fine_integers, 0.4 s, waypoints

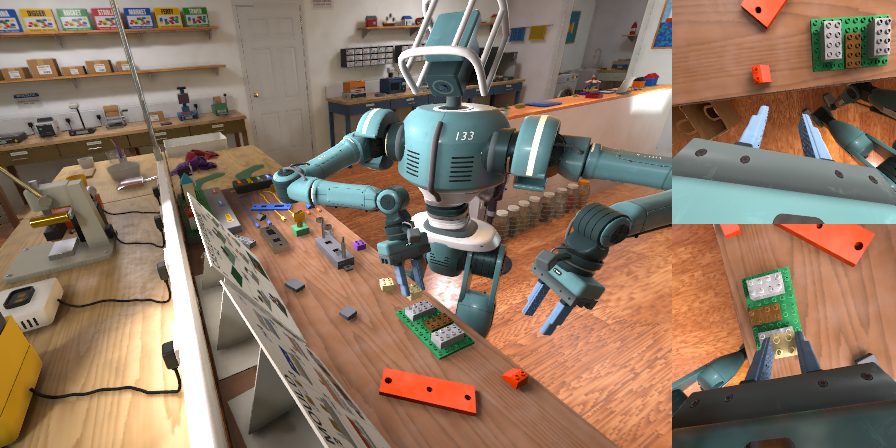R 369 48 85, 19 35 -92, 87 -50 -1, 30. L 355 300 98, 21 -25 -95, -75 -66 1, 43. Base. Camera 983 290 583, -72 -53 -45, -57 82 -6
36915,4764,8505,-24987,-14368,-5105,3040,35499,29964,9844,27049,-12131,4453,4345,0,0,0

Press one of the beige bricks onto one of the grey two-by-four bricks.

36989,5597,6874,-25003,-14328,-5150,0,35492,29964,9870,27046,-12130,4458,4345,-4,15,1
